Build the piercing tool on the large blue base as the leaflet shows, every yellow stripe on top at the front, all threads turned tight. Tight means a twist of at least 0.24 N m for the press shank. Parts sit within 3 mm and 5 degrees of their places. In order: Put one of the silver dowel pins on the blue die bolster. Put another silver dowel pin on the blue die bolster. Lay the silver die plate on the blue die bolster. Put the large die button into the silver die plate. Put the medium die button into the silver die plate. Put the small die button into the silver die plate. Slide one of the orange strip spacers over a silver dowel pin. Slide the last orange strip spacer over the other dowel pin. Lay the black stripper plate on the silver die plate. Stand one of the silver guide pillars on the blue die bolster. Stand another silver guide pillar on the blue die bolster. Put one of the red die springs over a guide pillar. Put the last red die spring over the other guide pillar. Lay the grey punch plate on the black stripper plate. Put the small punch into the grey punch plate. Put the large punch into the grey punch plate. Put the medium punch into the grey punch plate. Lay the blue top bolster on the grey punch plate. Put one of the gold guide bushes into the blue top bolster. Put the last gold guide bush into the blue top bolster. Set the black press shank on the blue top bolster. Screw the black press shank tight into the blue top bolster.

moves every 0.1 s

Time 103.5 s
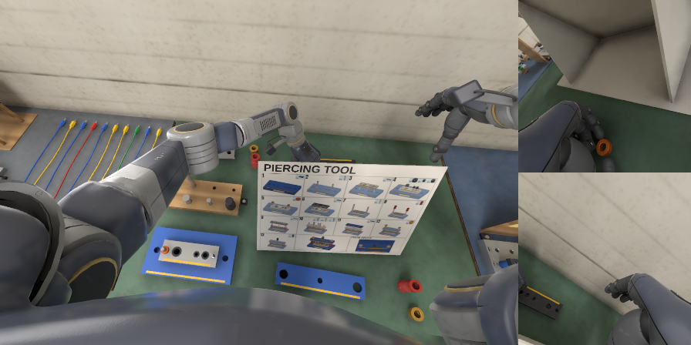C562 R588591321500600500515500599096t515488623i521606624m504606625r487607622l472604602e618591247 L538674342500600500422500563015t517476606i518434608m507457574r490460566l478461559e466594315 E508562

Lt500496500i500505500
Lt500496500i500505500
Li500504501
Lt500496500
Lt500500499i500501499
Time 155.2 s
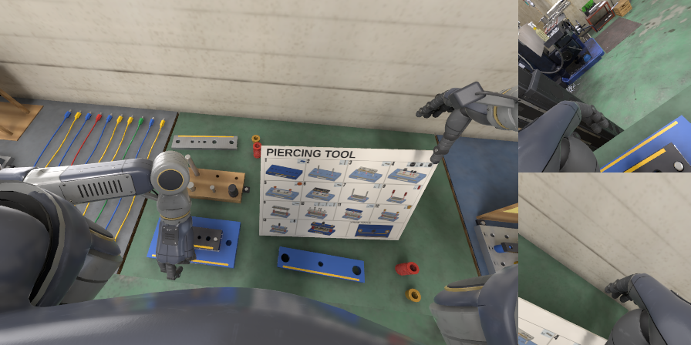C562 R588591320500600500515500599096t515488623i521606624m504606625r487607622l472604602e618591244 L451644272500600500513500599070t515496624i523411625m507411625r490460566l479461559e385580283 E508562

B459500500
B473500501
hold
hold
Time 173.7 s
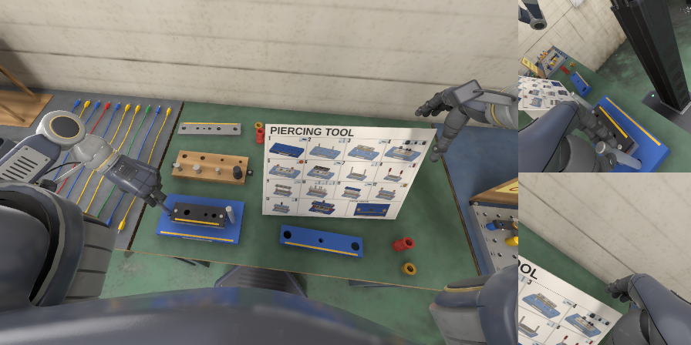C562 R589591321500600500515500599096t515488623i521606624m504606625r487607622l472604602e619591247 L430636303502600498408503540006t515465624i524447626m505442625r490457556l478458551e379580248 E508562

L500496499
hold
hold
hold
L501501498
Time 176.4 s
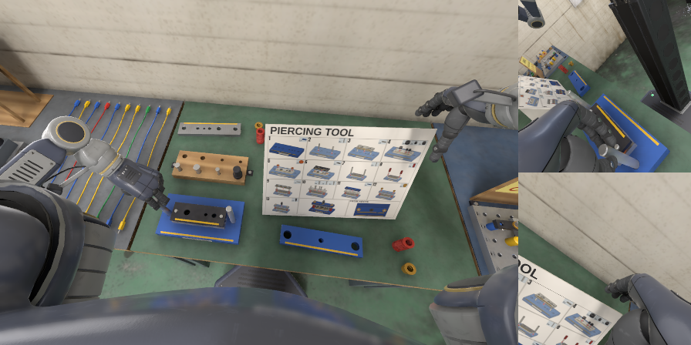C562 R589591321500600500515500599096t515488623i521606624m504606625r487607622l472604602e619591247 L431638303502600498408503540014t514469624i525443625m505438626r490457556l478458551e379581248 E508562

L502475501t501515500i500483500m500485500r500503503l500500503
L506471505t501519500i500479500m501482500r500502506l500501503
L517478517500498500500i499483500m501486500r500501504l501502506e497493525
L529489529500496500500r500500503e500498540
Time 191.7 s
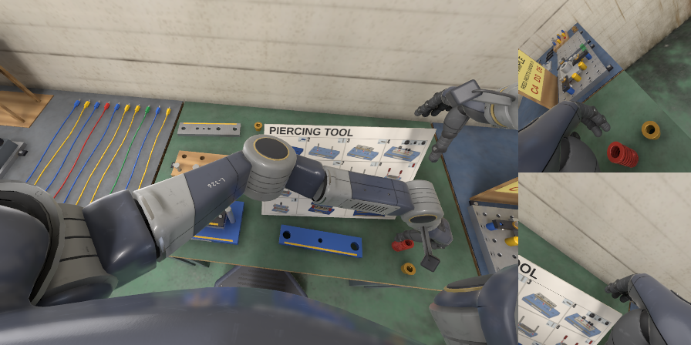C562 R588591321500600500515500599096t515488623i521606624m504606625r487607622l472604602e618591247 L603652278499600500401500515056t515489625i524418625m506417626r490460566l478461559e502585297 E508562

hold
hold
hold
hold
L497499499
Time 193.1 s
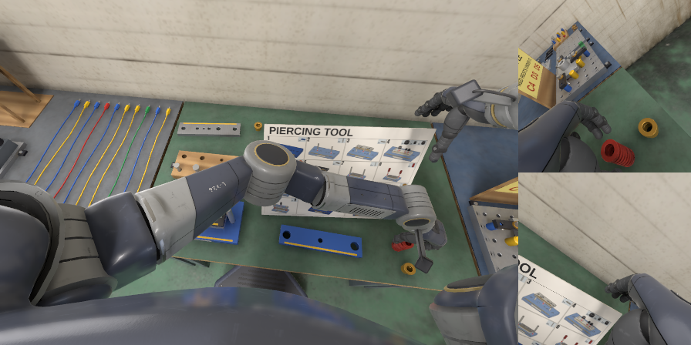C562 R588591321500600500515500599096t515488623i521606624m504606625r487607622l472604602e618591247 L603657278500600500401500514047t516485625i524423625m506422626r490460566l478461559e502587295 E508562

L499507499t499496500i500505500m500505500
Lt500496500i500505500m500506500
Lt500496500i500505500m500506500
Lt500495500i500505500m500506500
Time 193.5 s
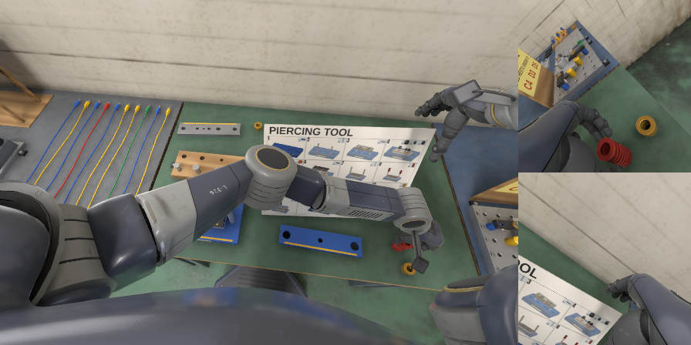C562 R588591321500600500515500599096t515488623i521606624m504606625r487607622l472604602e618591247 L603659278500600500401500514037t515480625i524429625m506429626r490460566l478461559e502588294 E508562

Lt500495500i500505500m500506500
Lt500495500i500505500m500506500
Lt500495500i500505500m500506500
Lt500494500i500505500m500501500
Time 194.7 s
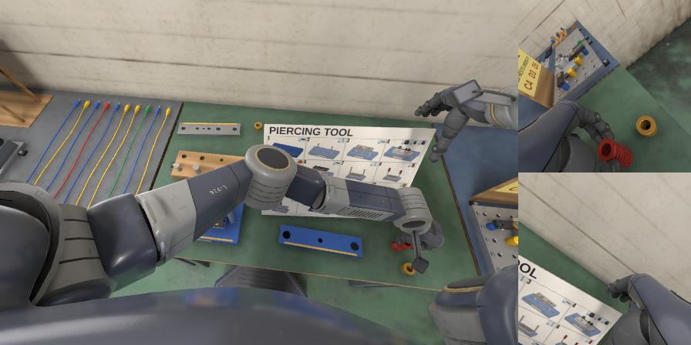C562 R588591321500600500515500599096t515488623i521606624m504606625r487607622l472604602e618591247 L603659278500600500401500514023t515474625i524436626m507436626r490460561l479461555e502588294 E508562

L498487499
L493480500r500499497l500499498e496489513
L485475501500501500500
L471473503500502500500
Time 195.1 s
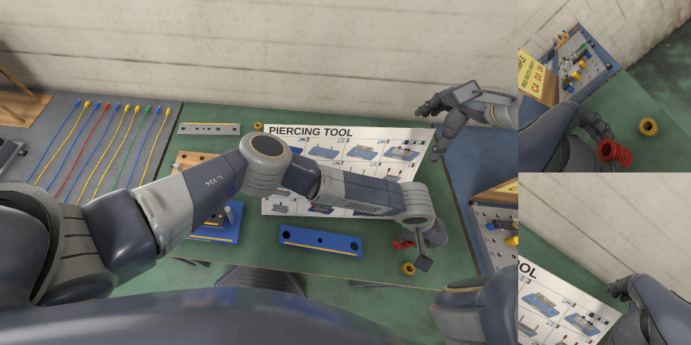C562 R588591321500600500515500599096t515488623i521606624m504606625r487607622l472604602e617591247 L600651279500600500401500515023t515474625i524436626m507437626r490459558l479460553e499585300 E508562

L457475505500503500500r500499498l500499498
L446478507500505500500e455497535
L441481507500507501500
L440482508500508501500r499499499l500499500
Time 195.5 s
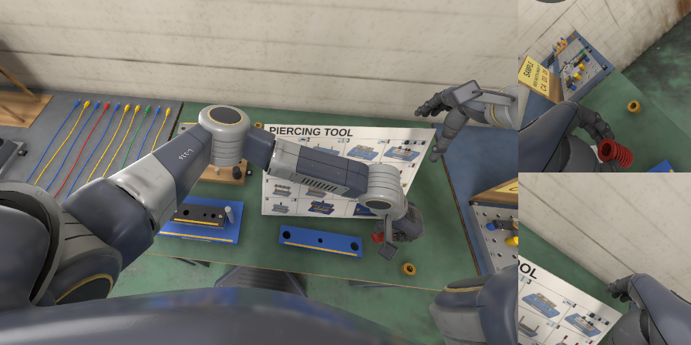C562 R588591321500600500515500599096t515488623i521606624m504606625r487607622l472604602e618591247 L579641282501600501402501522023t515474625i524436626m507437626r490458556l478459551e480584315 E508562

L440482507500509501500e446498521
L439483507500509501500e446494517
L439482507499510501500e444493512
L440482507499510501500e444493506
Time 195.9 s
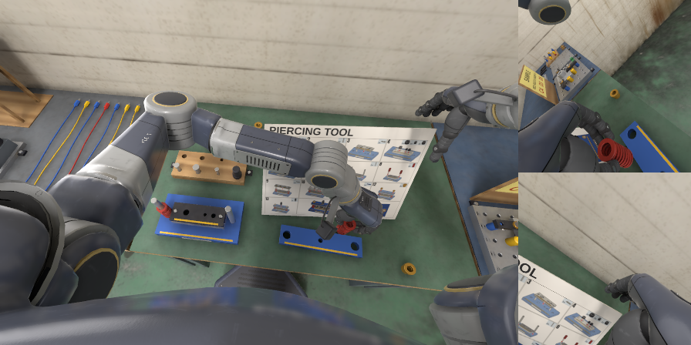C562 R588591321500600500515500599096t515488623i521606624m504606625r487607622l472604602e618591247 L552634286501600501406501535023t515474625i524436626m507437626r490458556l478458551e455582323 E508562

L440482507500510501500e442492502
L439482508500510501500e442493496
L439482508500510501500e442491491
L440482507500510501500e443489486
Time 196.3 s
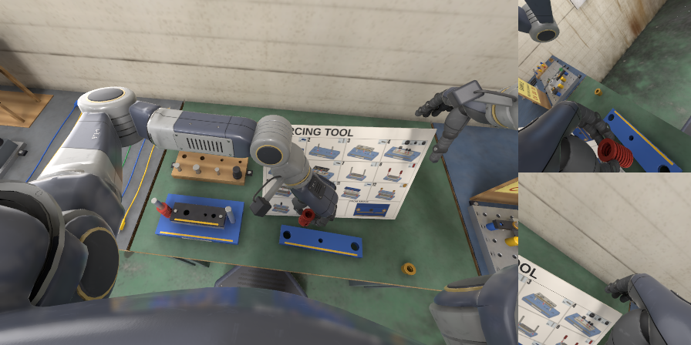C562 R589591321500600500515500599096t515488623i521606624m504606625r487607622l472604602e618591246 L526626290501600501412501548023t515474625i524436626m507437626r490458556l478458551e429579322 E508562

L440483507499509501500e444491479
L441482508499509501500e445492474
L441482508500509501500e449493469
L441485508500507501500e451494463
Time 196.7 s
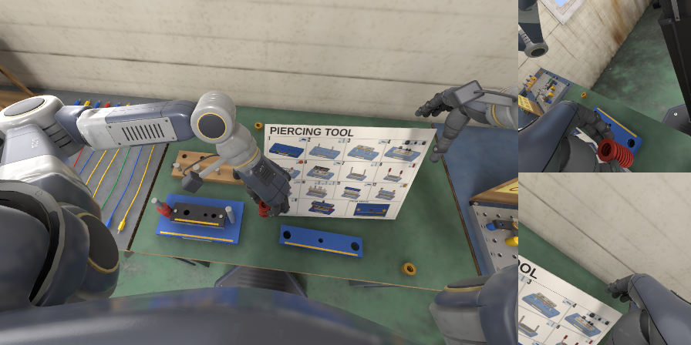C562 R589591321500600500515500599096t515488623i521606624m504606625r487607622l472604602e618591246 L501619293500600501419500559023t515474625i524436626m507437626r490458556l478458551e405575310 E508562

L445489507499505500500e457494460
L456498506
L470508504
L484513502500501501500
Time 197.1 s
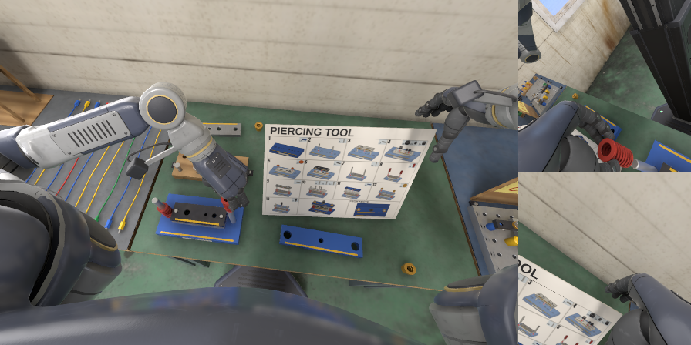C562 R589591321500600500515500599096t515488623i521606624m504606625r487607622l472604602e619591247 L482618296501600500422501562023t515474625i524436626m507437626r490458556l478458551e390575294 E508562

L495512501
L499506500
L500501500
hold
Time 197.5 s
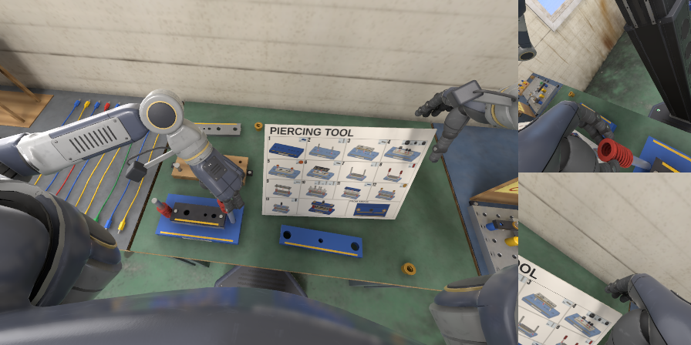C562 R589591321500600500515500599096t515488623i521606624m504606625r487607622l472604602e618591247 L480622297500600500422500563023t515474625i524436626m507437626r490458556l478458551e389577292 E508562

hold
hold
hold
L501500499
hold
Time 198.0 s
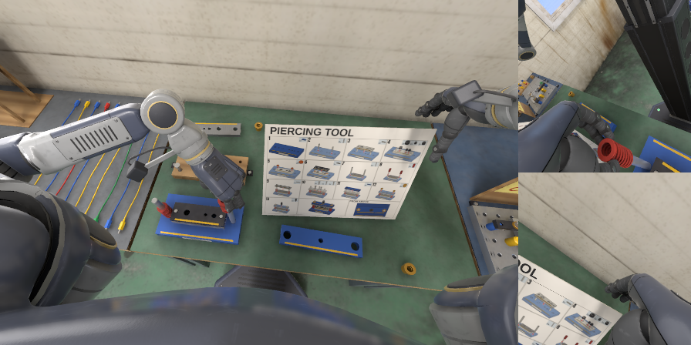C562 R589591321500600500515500599096t515488623i521606624m504606625r487607622l472604602e618591247 L480622297500600500422500563023t515474625i524436626m507437626r490458556l478458551e389577293 E508562

hold
hold
L500501499499500501500
L501503499
L501505499499500501500
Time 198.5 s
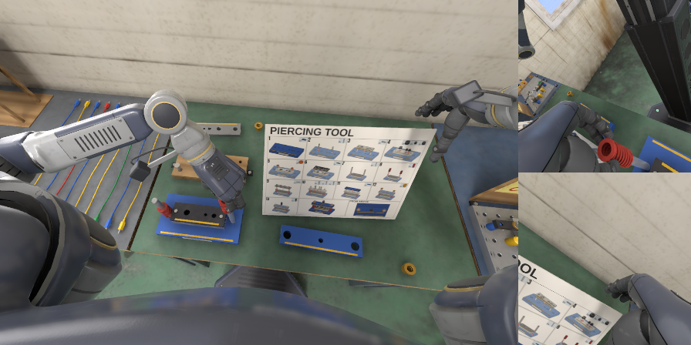C562 R589591321500600500515500599096t515488623i521606624m504606625r487607622l472604602e618591247 L481623297499600499422500563023t515474625i524436626m507437626r490458556l478458551e390577294 E508562

L500505499499500501500
L500504499
L500503499
hold
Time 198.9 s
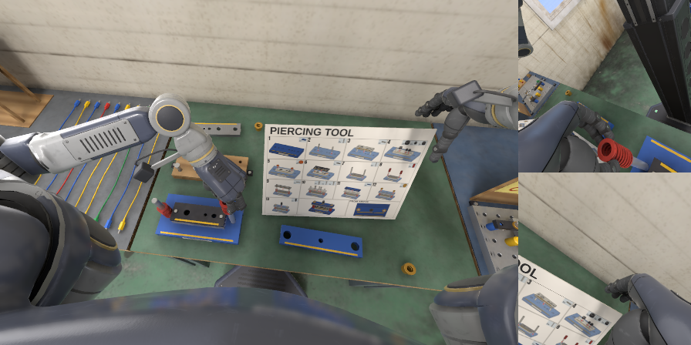C562 R589591321500600500515500599096t515488623i521606624m504606625r487607622l472604602e618591247 L481625297498600498422500563023t515474625i524436626m507437626r490458556l478458551e391578294 E508562

hold
hold
L499503499
L499507499
L500514499t502484496i498509497r500499500e499504498
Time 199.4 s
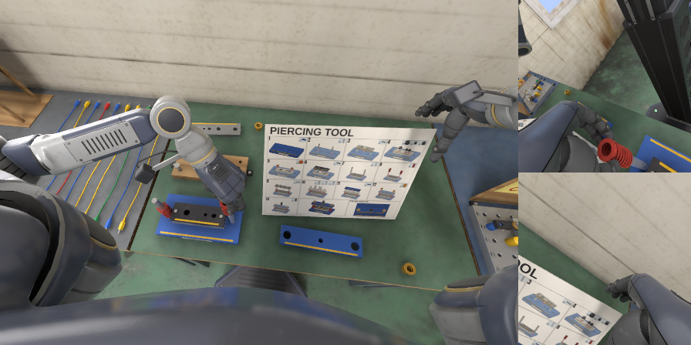C562 R589591321500600500515500599096t515488623i521606624m504606625r487607622l472604602e618591247 L480627297498600498422500563023t515474625i524436626m507437626r490458556l478458551e391579294 E508562

L500521499e501507497
L499526499e502511496
L499529499e502512495
L500530499e503512496
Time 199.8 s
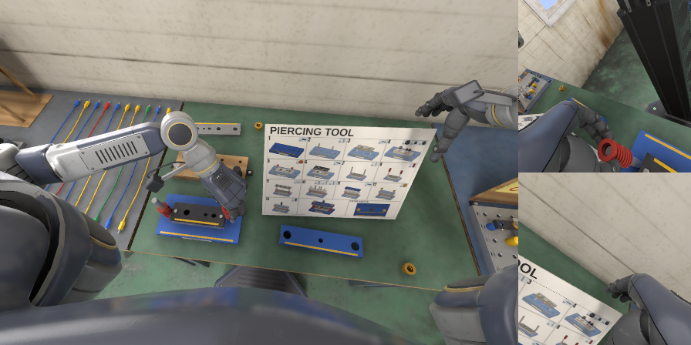C562 R589591321500600500515500599096t515488623i521606624m504606625r487607622l472604602e618591247 L480638297498600498422500563023t516474625i524436626m507437626r490457556l478458551e391583292 E508562

L500528499
L499524499
L499518499
L500513499
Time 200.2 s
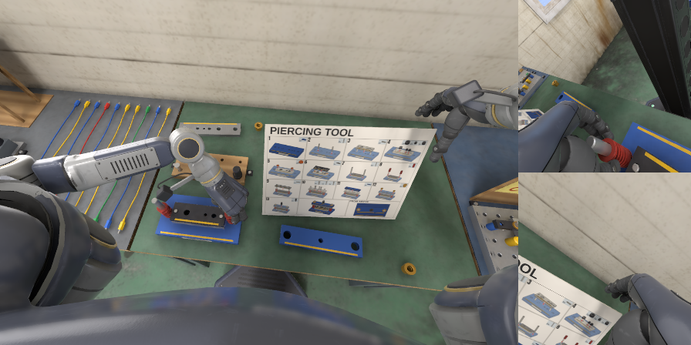C562 R589591321500600500515500599096t515488623i521606624m504606625r487607622l472604602e618591247 L480649297498600498422500563023t516474625i524436626m507437626r490457556l478458551e392588290 E508562

L500510499
L499506499
L499503498
L500501499
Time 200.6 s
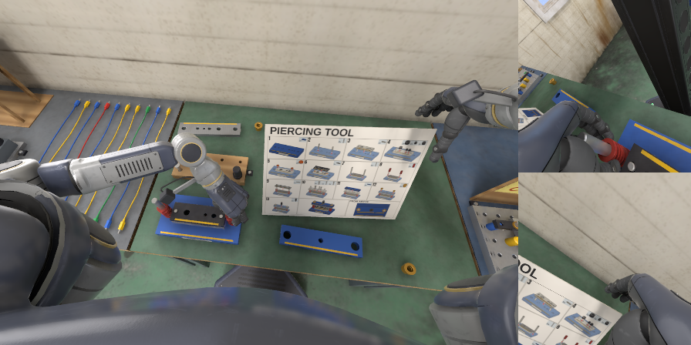C562 R589591321500600500515500599096t515488623i521606624m504606625r487607622l472604602e618591247 L480652297498600498422500563023t516474625i524436626m507437626r490457556l478458551e393589289 E508562

L500500499
hold
hold
Lt500492499i500504499m500504499
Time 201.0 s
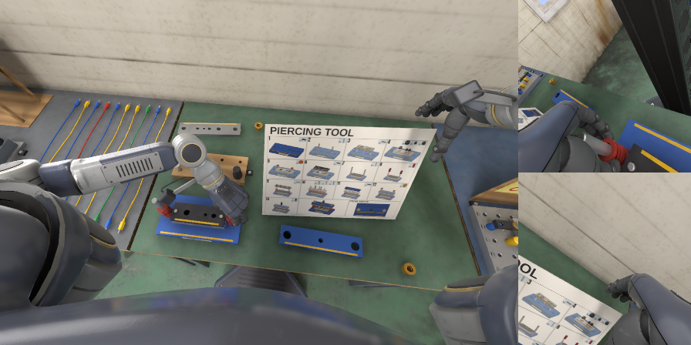C562 R589591321500600500515500599096t515488623i521606624m504606625r487607622l472604602e618591247 L481652297498600498422500563023t516474625i524436626m507437626r490457556l478458551e393589289 E508562

Lt500499500i500501500m500501500
L499498499t500501500i500498500m500498500
L499497499t500502500i500497500m500497500
L500492499t500503500i500496500m500496500
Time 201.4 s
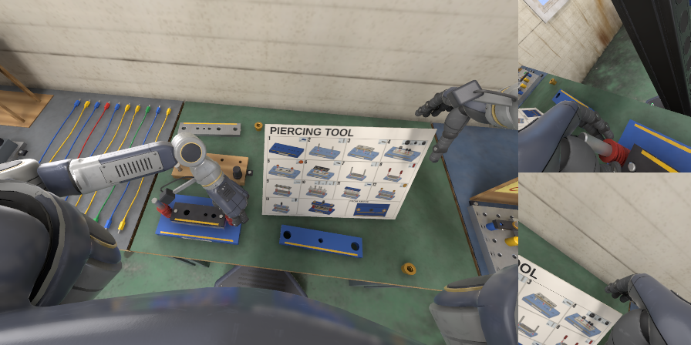C562 R589591321500600500515500599096t515488623i521606624m504606625r487607622l472604602e618591247 L481651297498600498422500563028t516477625i524434626m507434626r490457556l478458551e393589289 E508562

L500484499t500507499i500492499m500491499r500501502l500501501
L499471499t500513499i500485499m500484499r500500504l501502505e497487506
L499461500t500520500i500479500m500480500r500501503l500501503e495482508
L499458500t500520500i500479500m500478500r500502506l501502504e496482508
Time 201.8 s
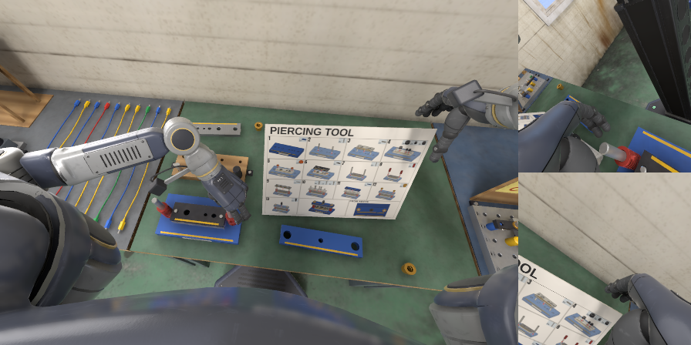C562 R589591321500600500515500599096t515488623i521606624m504606625r487607622l472604602e618591247 L480638297498600499422500563063t515493625i524415626m507416626r490458560l478460555e391584291 E508562

L498462503500499500500t500512500l501502503e497484506
L495475515500496500500r500500503e497489503
L491489528499492500500r500500502l500500502e496494499
L487501539499485500500r500500502e495500493
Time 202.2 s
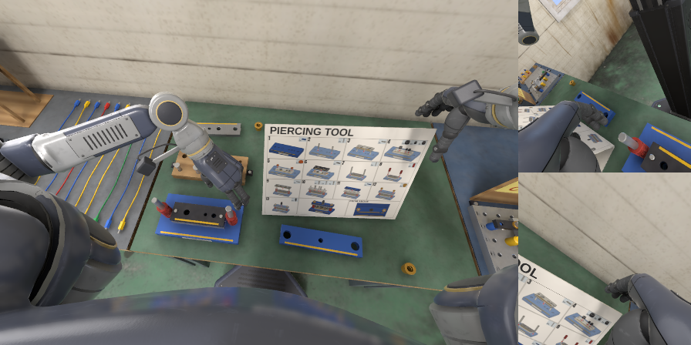C562 R589591321500600500515500599096t515488623i521606624m504606625r487607622l472604602e618591247 L478629306499600498417500555082t515501625i524405625m507404625r490459564l479462558e390579293 E508562

L485509545500477500500l500500501e494504488
L485513546501469500500l500500501e492506483
L485514545501463500500r500500501e493507482
L485515544501461500500e495508483
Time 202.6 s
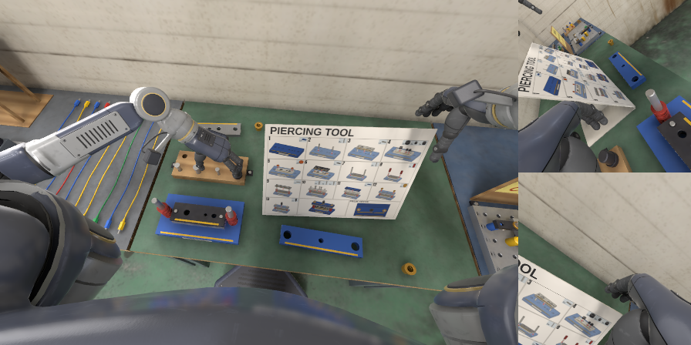C562 R589591321500600500515500599096t515488623i521606624m504606625r487607622l472604602e619591247 L472635327500600497400500509082t515502625i524405625m507404625r490460566l478461559e387581286 E508562

L485514544501461500500e497506488
L486514544502461500500e499505493
L486514545502461500500e501505497
L486514545501460500500
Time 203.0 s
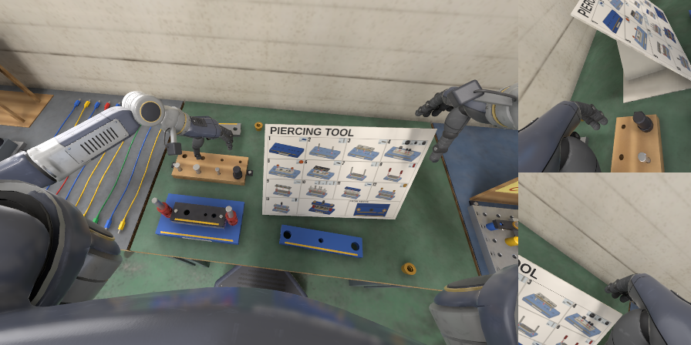C562 R589591321500600500515500599096t515488623i521606624m504606625r487607622l472604602e618591247 L465641347501600498412500452082t515502625i524405625m507404625r490460566l478461559e386584282 E508562

L486514544501460501500
L487514543502461501500
L487513544502461501500
L487513545501462500500
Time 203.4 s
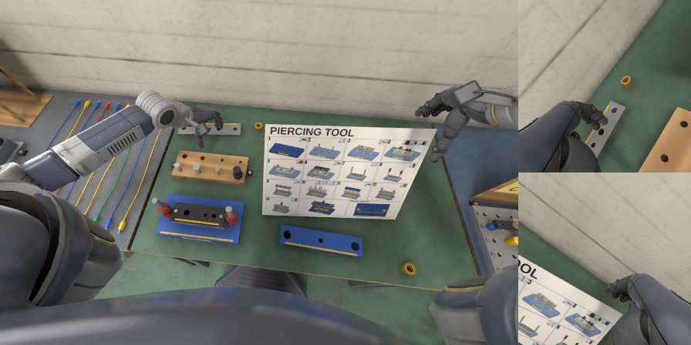C562 R589591321500600500515500599096t515488623i521606624m504606625r487607622l472604602e618591247 L459648367501600499454499411082t515502625i524405625m507404625r490460566l478461559e391589287 E508562

L486514546501464500500
L487518544502470501500e527513524
L489520539502478501500
L492522529501487501500
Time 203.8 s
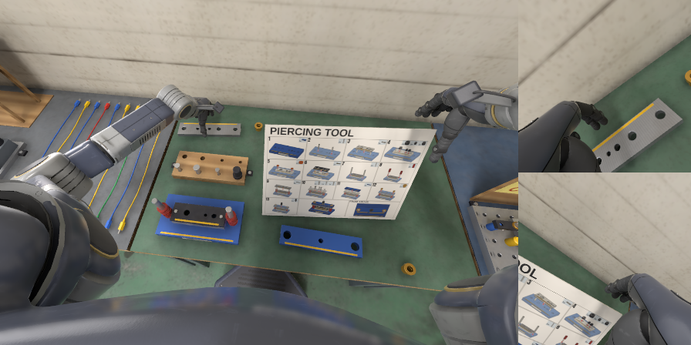C562 R589592321500600500515500599096t515488623i521606624m504606625r487607622l472604602e618591246 L454656385501600500493500400082t515501625i524405625m507404625r490460566l478461559e402595295 E508562

L495522518501493501500
L497518509
L499513502
L501506499
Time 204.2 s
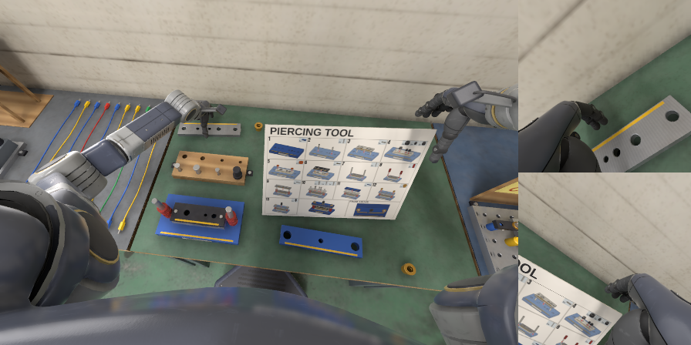C562 R589591321500600500515500599096t515488623i521606624m504606625r487607622l472604602e618591246 L453664389500600500497500400082t515502625i524405625m507404625r490460566l478461559e407598298 E508562

L501501499
hold
hold
L500506499t500496500i500506500m500505500
L501512499
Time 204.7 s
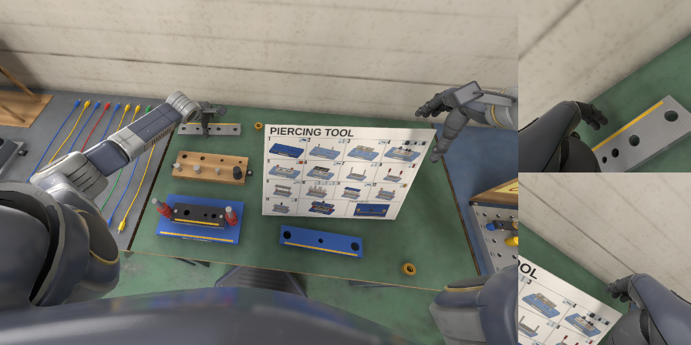C562 R589592321500600500515500599096t515488623i521606624m504606625r487607622l472604602e618591246 L453665389500600500497500400080t516501625i524406625m507405625r490460566l478461559e408599298 E508562

L501514499t499496500i500506500m500505500
L501511499t499496500i500506500m500505500
L500506499i500506500m500505500
Lt500497500i500506500m500505500
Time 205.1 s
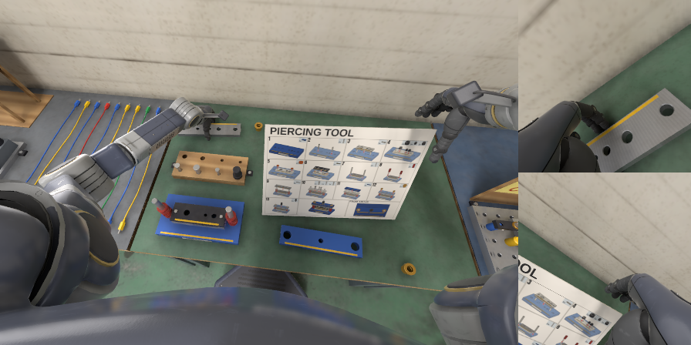C562 R589592321500600500515500599096t515488623i521606624m504606625r487607622l472604602e618591246 L453669389500600501497501400068t515496625i524415625m507411625r490460566l478461559e410600298 E508562

L500501499499500500500t500497500i500506500m500505500
Lt500497500i500505500m500505500
Lt500496500i500505500m500505500
L499501498i500501500m500505500
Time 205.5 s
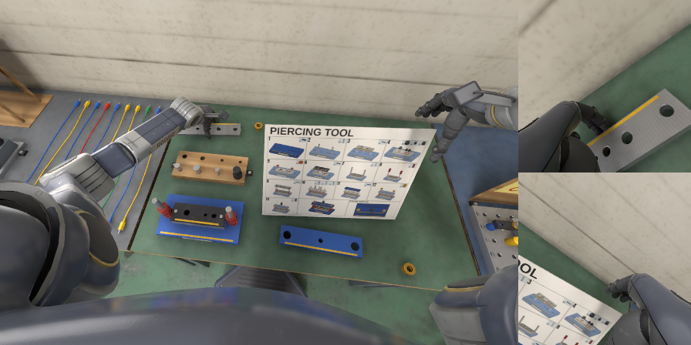C562 R589592321500600500515500599096t515488623i521606624m504606625r487607622l472604602e618591246 L453669390500600500497500400060t515493625i524421625m506415625r490460566l478461559e410600299 E508562

Lt500496500i500499500m500505500
Lt500496500i500499500m500505500
Lt500496500m500505500
Lt500496500m500505500
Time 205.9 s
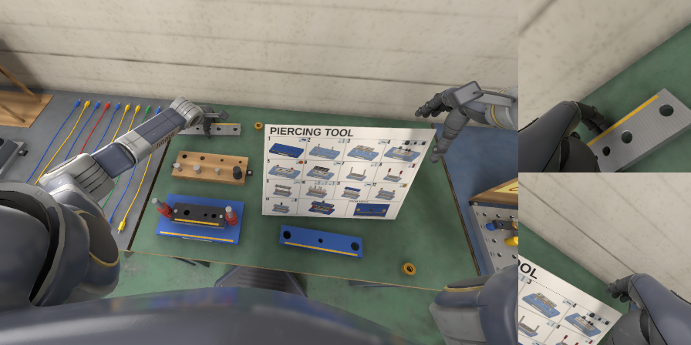C562 R589592321500600500515500599096t515488623i521606624m504606625r487607622l472604602e618591246 L453669389500600500496500400055t515489625i524420625m507420625r490460566l478461559e410600298 E508562

Lt500495500m499500500
Lt500499500
Lt501488499i499506500m500506499r500500499l501499499
Lt502476496i499512498m500512497r500500497l501499498
Lt503468493i498517498m500517496l501499497
Lr500500497
Lt503468492i499517497m500518495r500500497l501500498
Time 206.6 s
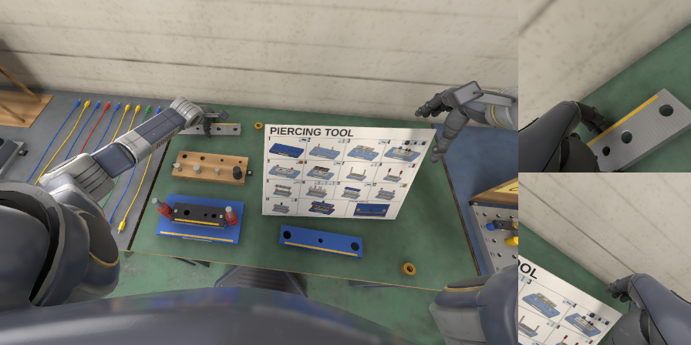C562 R589592321500600500515500599096t515488623i521606624m504606625r487607622l472604602e618591246 L453669389500600500496500400050t515486624i524421625m506421625r490460562l479460556e410600299 E508562

Lr500500497l500500498
Lm499517496r500500497l500500498
L499499499
L499498499r500499497l500499498e498496503
L499497499
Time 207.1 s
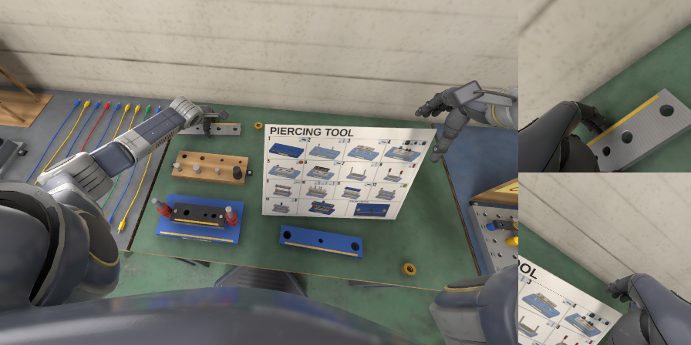C562 R589591321500600500515500599096t515488623i521606624m504606625r487607622l472604602e618591246 L453669389500600500496500400050t515487624i524422625m506422625r490459559l479460553e409599299 E508562

L499496499
L499494499t502468492r500499498l500499498
L500492499
L500488499
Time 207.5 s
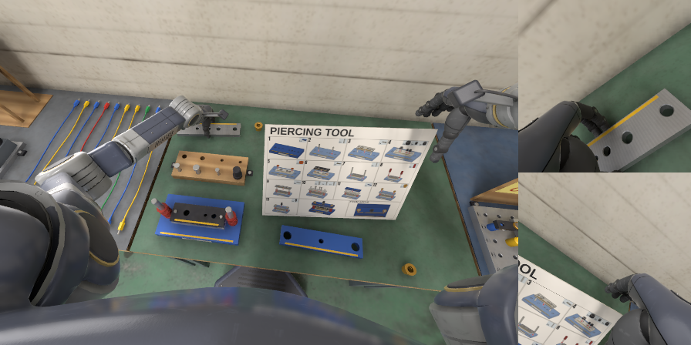C562 R589591321500600500515500599096t515488623i521606624m504606625r487607622l472604602e619591246 L453668388499600499497499400050t515487624i524422625m506422626r490458556l478459551e409599298 E508562

L500484499r499499499
L500481498501501499500
L501475496501503500500
L501472495500505500500
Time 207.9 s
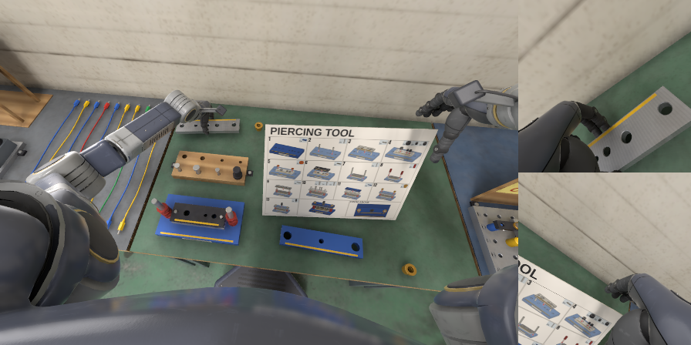C562 R589591321500600500515500599096t515488623i521606624m504606625r487607622l472604602e619591246 L453661388500600500494500400050t515487624i524422625m506422626r490458556l478458551e407598297 E508562

L501472494500506500500
L500474490500509500500e488488498
L501474488500512500500e486486497
L500474485500516500500e484485495
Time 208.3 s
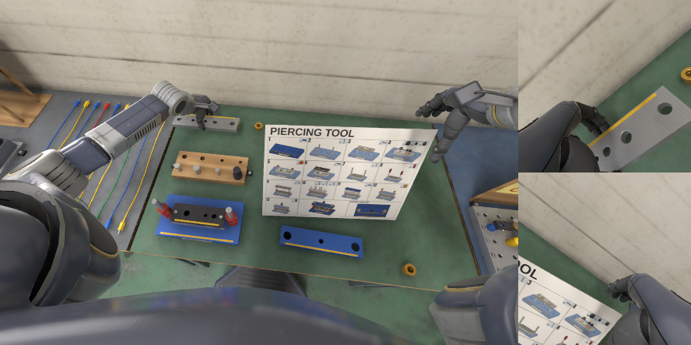C562 R589591321500600500515500599096t515488623i521606624m504606625r487607622l472604602e619591246 L453652384500600500478500402050t515487624i524422625m506422626r490458556l478458551e401593295 E508562

L501474482500519500500e483485493
L501476480500522500500e484484493
L501478479500525499500e485485492
L501480478500527499500e488488493
